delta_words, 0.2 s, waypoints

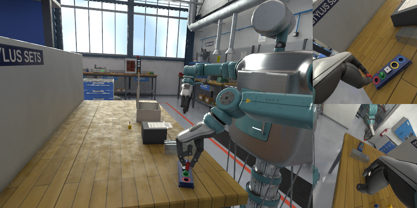R 165 227 929, 1 100 0, -39 0 -92, 16, tips 15 25 124, 15 69 126, 6 43 74. L 108 288 507, 0 100 0, 100 0 -10, 2, tips 15 -33 124, 16 -57 125, 7 -45 63. Base. Camera 365, 1 21 98, 100 -5 0

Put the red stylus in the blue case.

R right 0t500500501i500499500m500500500 L left 2 down 25 near 1 close 2t500491497i501509497m500500500 B500500500
